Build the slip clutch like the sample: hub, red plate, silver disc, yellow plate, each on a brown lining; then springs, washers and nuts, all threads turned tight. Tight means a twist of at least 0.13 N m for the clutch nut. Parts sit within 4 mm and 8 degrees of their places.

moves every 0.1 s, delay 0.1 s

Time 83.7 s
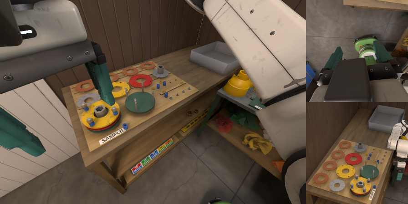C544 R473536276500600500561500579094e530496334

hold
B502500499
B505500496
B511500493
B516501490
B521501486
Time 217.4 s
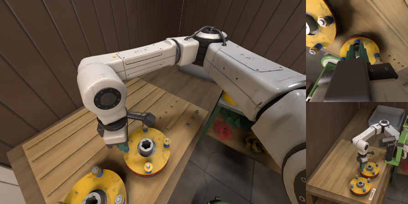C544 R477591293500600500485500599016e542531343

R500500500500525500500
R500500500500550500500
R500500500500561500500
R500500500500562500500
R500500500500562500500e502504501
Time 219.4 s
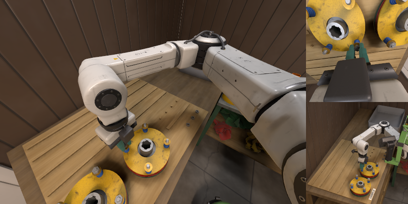C544 R477591292500600500424500435016e542533342

R500500501500562500500
R500500501500562500500
R500500500500562500500e500505500
R500500500500558500510
R500500501500537500509
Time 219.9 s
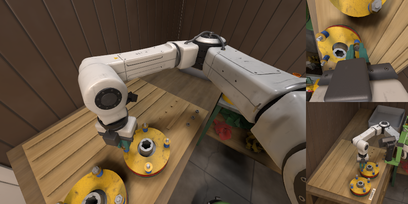C544 R477592293500600500411500546016e543535343

hold
R500500500500502500500
hold
hold
hold
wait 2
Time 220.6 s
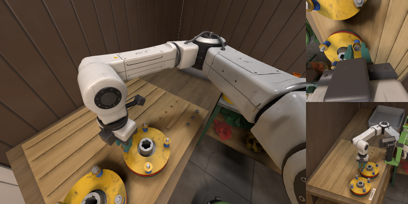C544 R477591293500600500413500550025e543535343

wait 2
R500499500500476500500
R500499500500452500500
R500500500500441500500
R500500499500440500500
R500500499500440500500e499500500
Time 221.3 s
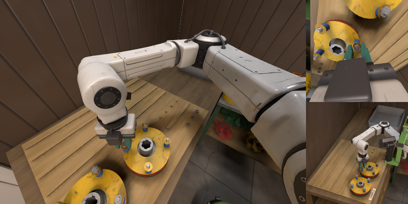C544 R477591293500600500406500465025e543533343

R500500500500440501500
R500500500500440501500
R500499500500440500500
R500499500501440500500
R500500500500440500500
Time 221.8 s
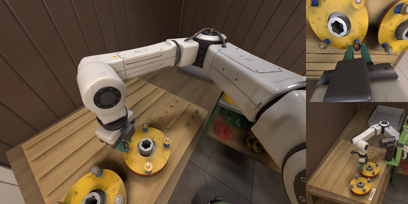C544 R477591293500600500476500403025e542532343

R500500500500440500500e500501500
R500500500500440500500
R500499500500439500500
R500499500500439500500
R500500500500440500500
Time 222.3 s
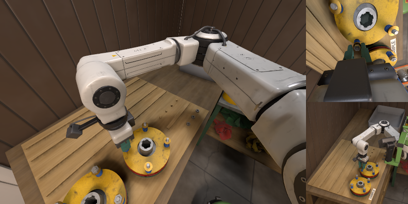C544 R477591293500600500576500435025e542531343

R500500500500440500500
R500500500500440500500
R500500500500440500500
R500500500500440500500e501502501
R500499500500440500500
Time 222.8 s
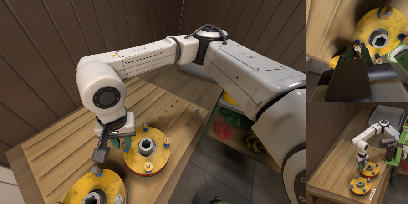C544 R477591293500600500593500537025e542531343

R500499499500440500500
R501499499500440500500
R501500500500440500500
R500500500500444500475
R500500500500464500500
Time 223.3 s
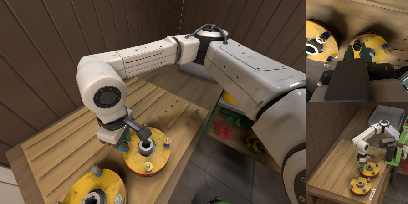C544 R477591293500600500512500599025e543530343

R500500500500486500500
hold
hold
hold
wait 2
R500499500500524500500e499503500
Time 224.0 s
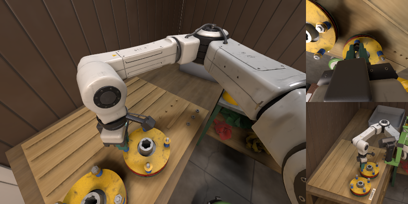C544 R477591293500600500500500600016e543530343

R500500500500549500500
R500500500500559500500
R500500500500560500500
R500500499500560500500
R500500499500560500500e500502501
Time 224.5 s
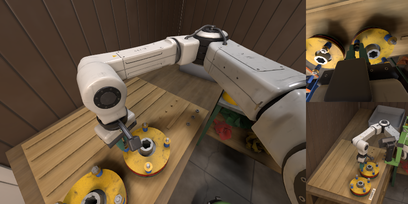C544 R477591293500600500577500564016e542530343

R500500499500560500500
R500500499499560500500
R499500499499560500500
R499500499500560500500e500504500
R499499499500560500500
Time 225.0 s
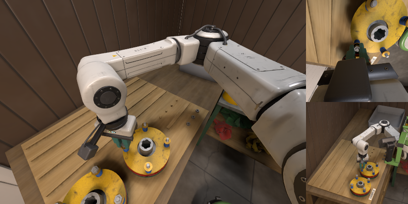C544 R477591293500600500587500451016e542531343

R499500499500560501500
R499500499500560501500
R499499500500560500500
R499499500500561500500e500505500
R499499500500561501500
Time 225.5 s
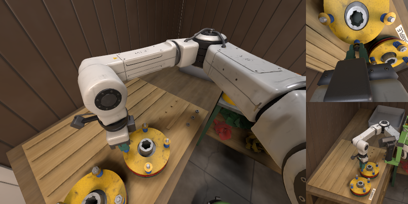C544 R477592293501600500508500400016e542533343

R499500500500560501500
R499499500500560500500
R499499500500560500500
R499499500500560500500
R499499500500560500500
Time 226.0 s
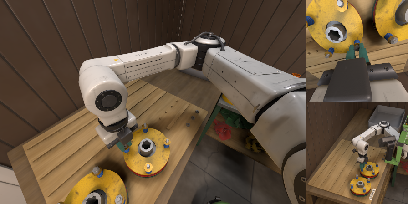C544 R477592292500600500410500456016e542535342

R499499500500560500500
R499499500500560500500
R499499500500557500510
R499499500500536500509
R500499500500514500500
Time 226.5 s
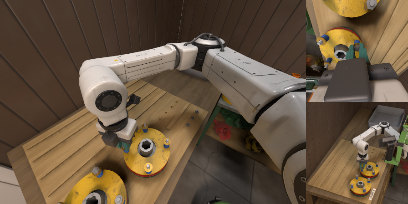C544 R477592291500600500411500545016e542535342

hold
hold
R500500500
hold
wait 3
R500500500500476500500
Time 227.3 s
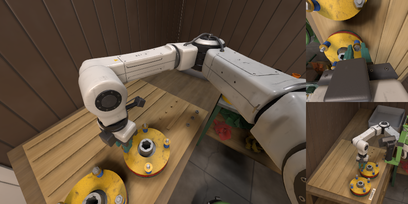C544 R476592291500600500413500550025e542535342

R500500500500452500500
R500499500500441500500
R500499500500440500500
R500500500500440501500
R500500500500440501500
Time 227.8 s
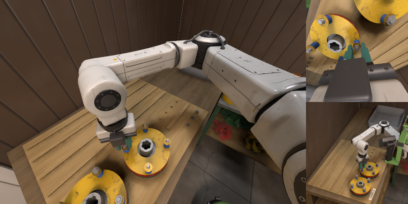C544 R476592292500600500411500455025e542533342

R501500500500440500500e500499500
R500499500500439500500
R500499500500440500500
R500499500501440501500
R500500500500440501500
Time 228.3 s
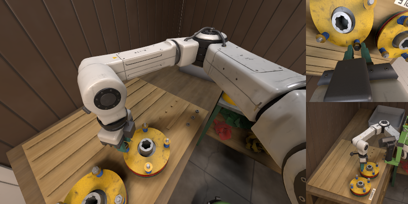C544 R477592293500600500509500400025e542532343

R500500500500440500500
R500500500500440500500
R500500499500440500500
R500500500500440500500
R500500500500440500500e501501501
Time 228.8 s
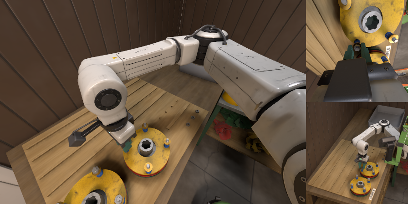C544 R477592293500600500593500462025e542530343

R501499500500440500500
R501499500500440500500
R500500500500440500500
R500500500500440500500
R500500500500440500500
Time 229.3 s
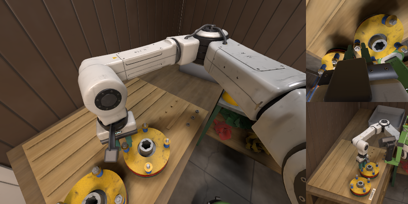C544 R477592293500600500576500564025e542530343

R500499500500440500500
R500499500500440500500
R500500500500443501475
R500500499500464501500
R500500499500486500500
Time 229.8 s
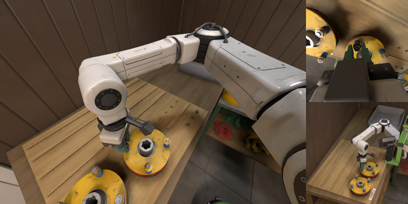C544 R477592293499600500502500600025e543529343

R500499500
hold
hold
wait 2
R500499500500524500500e499504500
R500500500500549500500
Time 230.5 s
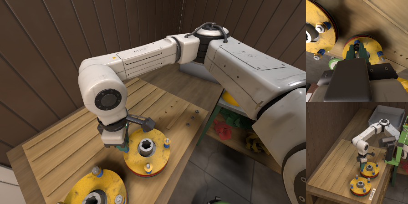C544 R477592293500600500503500600016e542530343

R500500500500560500500
R500500499500560500500
R500500499500560500500
R500500499500560500500
R500500499500560500500e501504501
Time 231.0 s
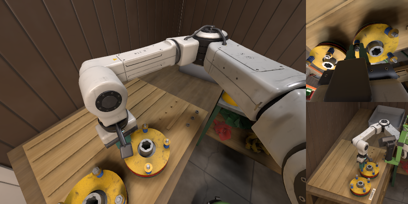C544 R476592292500600500589500546016e542530342

R500500499500560500500
R500500499500560500500
R499500499500560500500
R499500499500560501500e500503500
R499500499500560501500
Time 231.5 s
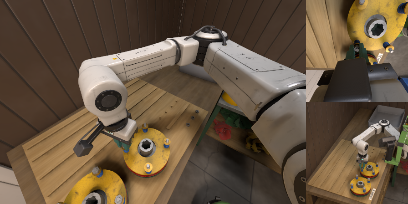C544 R477592292500600500582500442016e542531342

R499500499500560501500
R499500499500560501500
R499500499500560501500
R498499500500560501500e499506499
R498499500500560501500
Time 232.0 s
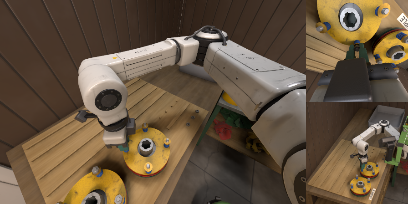C544 R477592293500600500486500401016e542532343

R498500500500560501500
R499499500500560501500
R499499500500560501500
R499500500500560500500
R499499500500560500500
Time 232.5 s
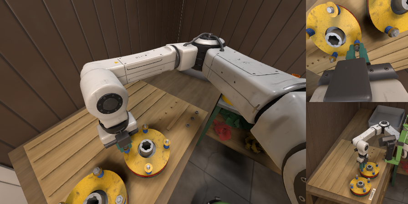C544 R477594291500600500406500466016e542535342

R499499500500561500500
R499499501500557500510
R499499501500536500509
hold
R500499500500502500500
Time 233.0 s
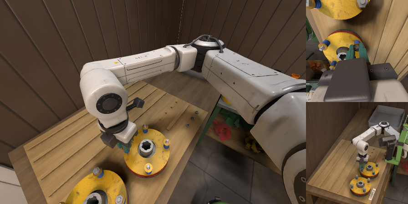C544 R476593292500600500413500549020e542536342

R501500499500500500500
hold
hold
hold
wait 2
R500500500500476500500
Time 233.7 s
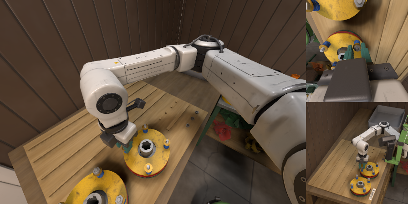C544 R477594291500600500413500550025e542536342

R500500500500452500500
R500499500500441500500
R500499500500440500500
R500500500500440501500
R500500500500440501500
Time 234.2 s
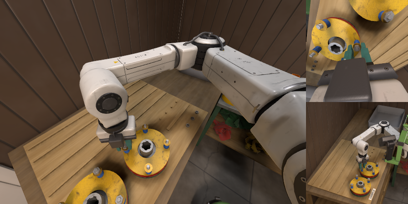C544 R476593292500600500406500465025e542533342

R500499500500440500500e500500500
R500499500500440500500
R500500500500440500500
R500501500501440500500
R500500500500440501500
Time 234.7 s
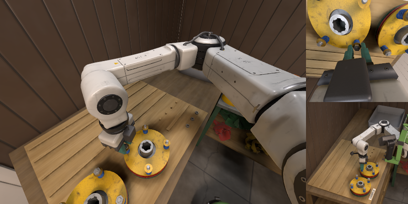C544 R474596292500600500497500400025e540534341

R500499500500439500500e500500500
R501499500500440500500
R500499500500440500500
R500499500500440500500
R500500500500440500500
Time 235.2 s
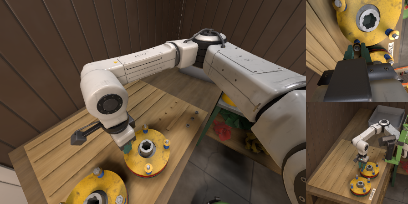C544 R477594292500600500588500453025e541531342

R500500500500440500500
R500500500500440500500
R500500499500440500500e499501500
R500500500500440500500
R501499500500440500500
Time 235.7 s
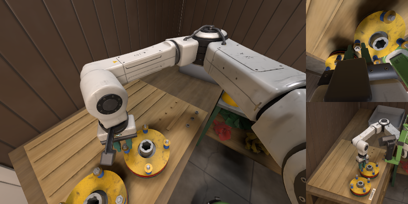C544 R476594292500600500588500547025e541530342

R500499500500440500500
R500500500500440500500
R500500500500444500475
R501500500500464500500
R500500500500486500500
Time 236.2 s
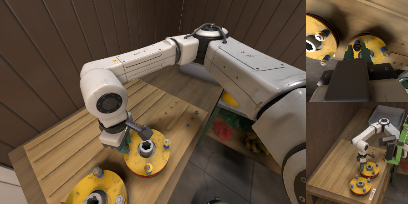C544 R476594292500600500505500600025e541528342

hold
hold
hold
hold
hold
R500499500500524500500e500505500
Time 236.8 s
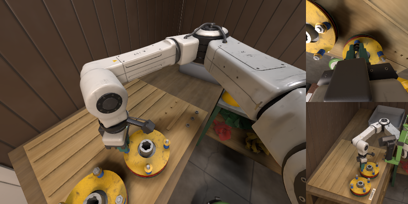C544 R476594292500600500500500600016e541528342

R500499500500548500500
R500499500500559500500
R500499500500560500500
R500499499500560500500
R500499499500560500500
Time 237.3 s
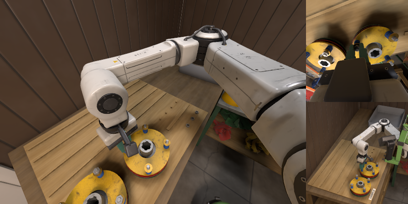C544 R477594292500600500583500555016e542530342

R500499499500560500500
R500499499500560500500e500503500
R500499499500560500500
R499499499500560500500
R499499499500560500500
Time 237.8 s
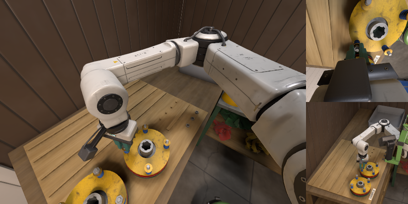C544 R477594292500600500588500452016e541531342

R499499499500560501500
R499499499500560501500e502506501
R499499499500560501500
R499499499500560501500
R499499500500560501500
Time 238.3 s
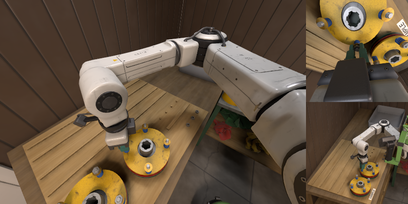C544 R477593292500600500498500400016e542531342

R499499500500561501500e500506499
R499499500500561500500
R499499500500560500500
R499499500500560500500
R499499500500560500500
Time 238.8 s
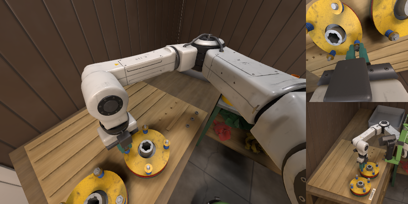C544 R475596292500600500409500458016e541537341

R499499500500560500500
R499499500500560500500
R499499500500556500510
R499499500500536500509
R500499500500514500500
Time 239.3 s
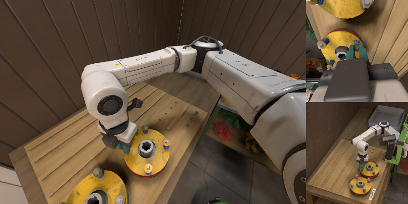C544 R474596292500600500413500549016e541538341

hold
R500500500500500500500
hold
R500500500
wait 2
R500499500500476500500
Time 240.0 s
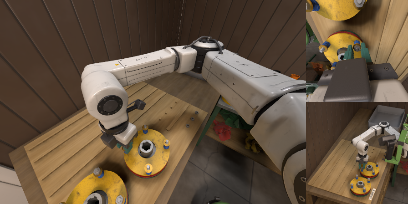C544 R474596292500600500414500551025e541538341

R500499500500452500500
R500500500500441500500e499498500
R500500500500440500500
R500499500500440500500
R500499500500440501500
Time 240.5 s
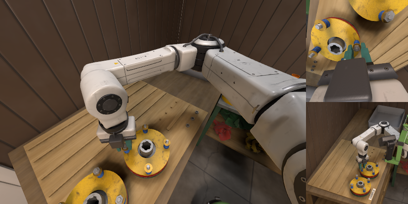C544 R476594292500600500406500465025e541534342

R501500500500440501500
R501500500500440500500
R500500500500440500500e498499499
R500500500500440500500
R500499500500440501500
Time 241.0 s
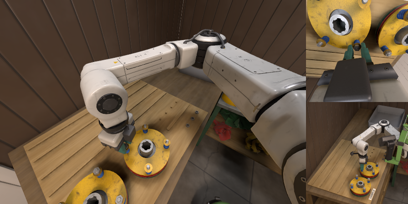C544 R476594292500600500499500400025e542533342

R500499500500439501500
R500500500500440500500
R500500500500440500500e498499499
R500500499500440500500
R500499499500440500500
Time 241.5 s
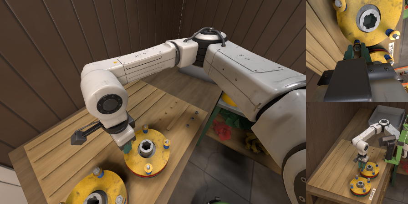C544 R476594292500600500588500453025e542531342

R500499500500440500500
R500500500500440500500
R501500500500440500500
R501500500500440500500e500502500
R500500500500440500500
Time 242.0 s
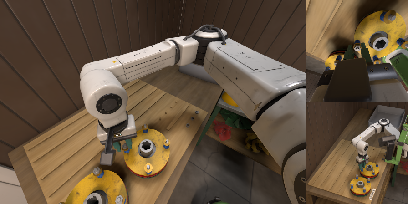C544 R477594292500600500588500547025e541530342

R500500500500440501500
R500499500500440501500
R500499500500444500475
R500500500500464500500
R500500500500486500500
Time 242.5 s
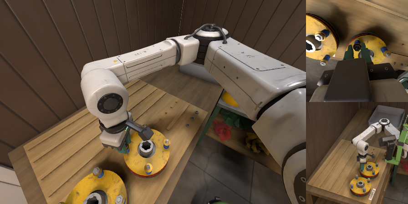C544 R476594291500600500505501600025e542529342

hold
hold
hold
hold
hold
R500499500500521500500
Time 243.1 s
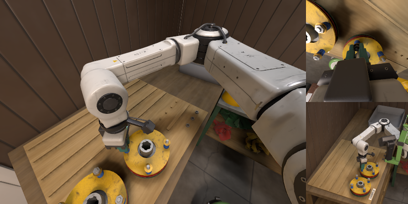C544 R476594292500600500500500600016e542529342

R500500500500543500500
R500500500500553500500e500503500
R500500500500554500500
R500500499500554500500
R500500499500554500500
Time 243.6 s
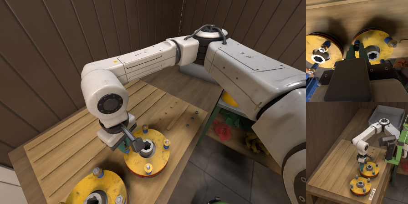C544 R476594292500600500571500571016e542529342

R500500499500553500500
R500500499500553500500e500506500
R500500499499554500500
R500500499499554500500
R499500499499554500500
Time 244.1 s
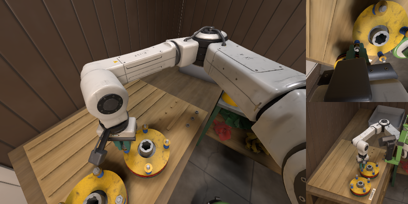C544 R477594292500600500596500472016e542531342

R499500499500554500500
R499500499500554500500
R499500499500554500500
R499500499500554501500
R499500499500554501500e501507500
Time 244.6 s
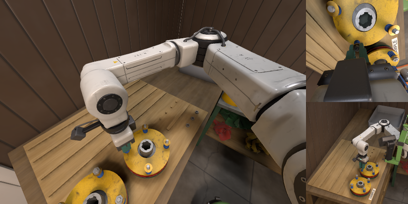C544 R477594292500600500539500408016e541531342

R499500500500553501500
R499500500500553500500
R499500500500554500500
R499500500500554501500
R499500500500554501500
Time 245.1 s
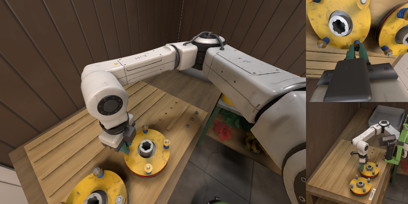C544 R477595292500600500446500416016e542534342

R499500500500554500500
R499500500500555500500
R499500500500555500500
R499500500500554500500
R499500500500551500500e500506500
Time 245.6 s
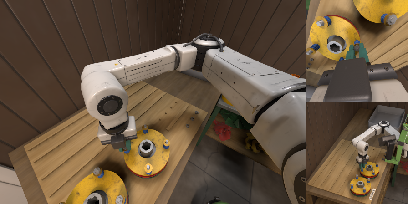C544 R477595291500600500400500497016e542536342

R499500500500533501500
hold
R500500500500503500500
R500500500500502500500
hold
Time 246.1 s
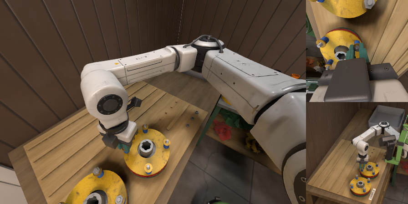C544 R477594291500600500406500535016e542536342

hold
hold
R500500500500500500512
hold
hold
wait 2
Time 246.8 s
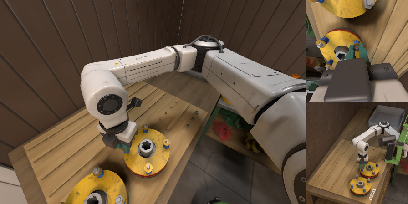C544 R477594292500600500406500535025e542536342

R500499500
hold
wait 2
R504486503500494500500
R511475506500486500500
R527482515500473500500
